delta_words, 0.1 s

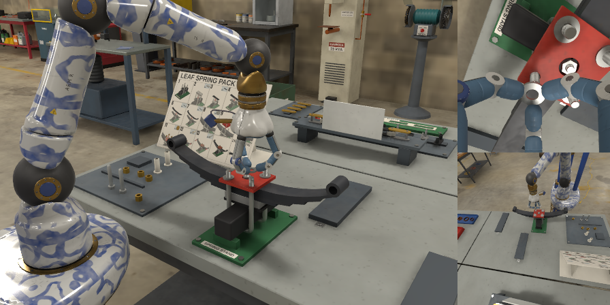R 45 393 861, -1 100 0, 60 1 80, 20, tips 0 -19 132, 15 8 133, -15 8 132. Base. Camera 1441, -1 38 93, 100 2 0

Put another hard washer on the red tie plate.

R left 1 tipaway 0 close 15t500503498i497498498m504497497
